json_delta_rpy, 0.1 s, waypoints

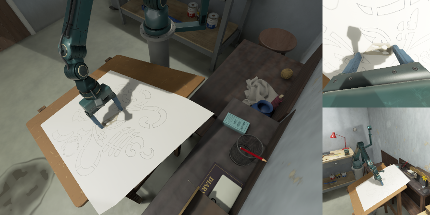R 455 -218 864, 22 22 -95, 71 -71 0, 92. Camera 819 -18 1478, -53 0 -85, 8 100 -5

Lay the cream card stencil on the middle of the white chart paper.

{"arm": {"position": {"x": 0.0, "y": 0.0, "z": 2.0}, "rotation": {"roll": -0.1, "pitch": 0.0, "yaw": 0.4}}}
